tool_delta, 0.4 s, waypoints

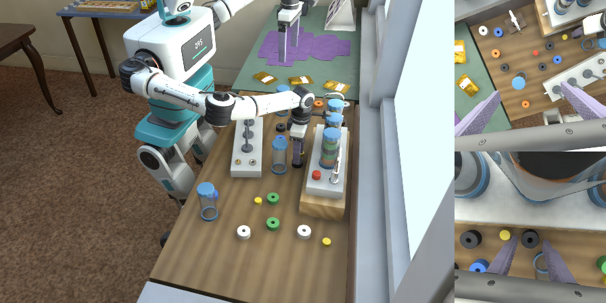R 202 896 980, 0 100 0, -36 0 -93, 52. L 191 611 1265, 0 100 0, -45 0 -89, 128. Base. Camera 946, -5 66 75, 100 7 0

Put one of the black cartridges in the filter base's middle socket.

R499500526 L500500500 B500500500
